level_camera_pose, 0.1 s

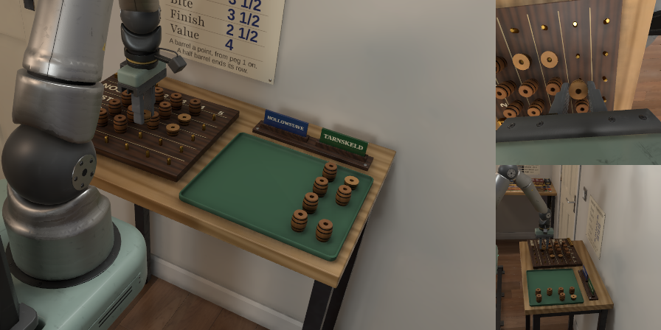R -170 581 950, 0 100 0, -40 0 -92, 29. Base. Camera 1526, 6 59 81, 100 -9 0
R457645487500600500460500408029 B500500500

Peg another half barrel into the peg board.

R455646488500600500460500408000
